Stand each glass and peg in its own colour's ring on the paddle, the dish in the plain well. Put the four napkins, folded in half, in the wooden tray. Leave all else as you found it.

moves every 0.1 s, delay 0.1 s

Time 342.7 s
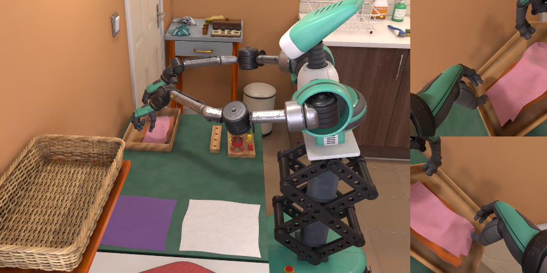C531 R445729695497600501401497489030t515524625i524569626m506569626r490540566l478539559e553679720 L441729645497600500596503471030t515476624i523431626m506431625r490460566l478461559e531683583

R510477501499500498500e505489509 L509479497500500499500
R510478501e504488508 L509479497500500498500
R509480500 L509480497
R508483500500500499500 L507482498
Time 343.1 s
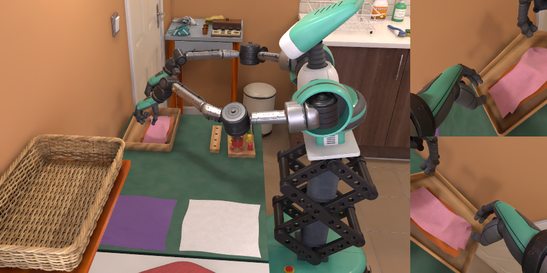C531 R449720695499600500401499489030t515524625i524569626m506569626r490540566l478539559e555675724 L445720644499600500596501471030t515476624i523431626m506431625r490460566l478461559e529681578

R506487500 L506487499499500499500
R503492501500500499500 L503492499
L501497499500500499500
R500499500
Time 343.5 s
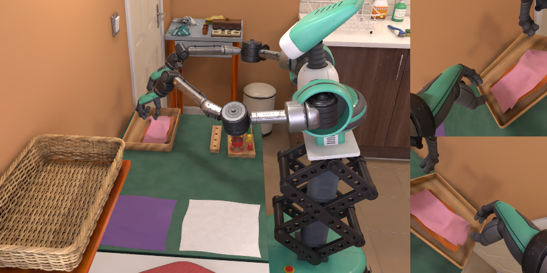C531 R452715695500600500401500489030t515524625i524569626m506569626r490540566l478539559e556673726 L447715644500600500596500471030t515476624i523431626m506431625r490460566l478461559e529680576

L500500500
hold
hold
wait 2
R500506499 L500506501
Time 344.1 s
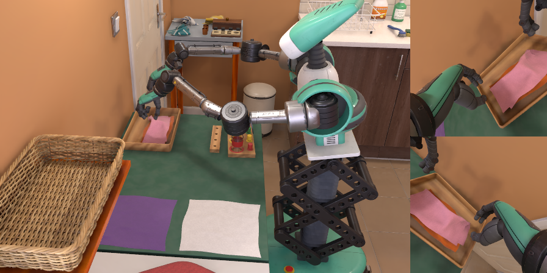C531 R452715695500600500401500489030t515524625i524569626m506569626r490540566l478539559e556673725 L447715644500600500596500471030t515476624i523431626m506431625r490460566l478461559e529679576

R499513498 L500513502
R498523497 L500523503
R496528497 L500528504
R496532496 L499532505
